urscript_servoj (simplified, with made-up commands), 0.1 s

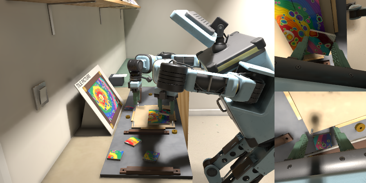R joints 118 24 -83 87 89 -93 -111, 553 -94 72, 0 5 -100, 10 99 5, 63. L joints 136 26 -102 121 -79 79 -23, 386 67 78, 0 1 -100, -90 44 0, 54. Torso joints 375. Base. Camera 410 1130 558, 11 -94 -33, -99 -9 -5
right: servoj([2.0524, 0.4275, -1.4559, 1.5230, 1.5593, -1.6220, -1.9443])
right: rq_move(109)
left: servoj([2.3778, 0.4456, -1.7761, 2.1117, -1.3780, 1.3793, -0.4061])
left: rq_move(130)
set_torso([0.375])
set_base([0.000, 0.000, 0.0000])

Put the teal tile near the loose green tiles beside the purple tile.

right: servoj([2.0791, 0.4114, -1.4888, 1.3942, 1.5565, -1.6317, -2.0248])
right: rq_move(108)
left: servoj([2.3841, 0.2903, -1.7712, 1.9979, -1.3554, 1.3529, -0.2040])
left: rq_move(153)
set_torso([0.374])
set_base([0.000, 0.000, 0.0003])
